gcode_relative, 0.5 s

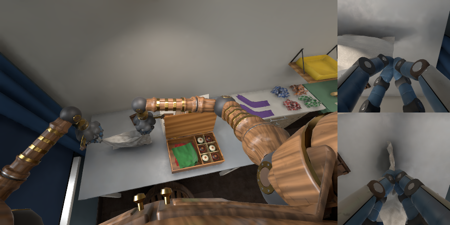R 525 52 272, 0 0 -100, -70 72 0, 0, tips 0 -8 183, 10 1 184, 0 11 180, -12 -2 177. L 518 364 281, 0 0 -100, -70 72 0, 0, tips 0 9 181, 11 0 180, 0 -11 181, -9 -1 183. Base. Camera 107 -11 1076, 55 -11 -83, -19 -98 0

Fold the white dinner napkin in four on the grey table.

T1 G91 G1 X-27.4 Y0.1 Z-30.3
T2 G91 G1 X-28.3 Y0.3 Z-26.0 A0.0 B0.0 C0.0 S0.0
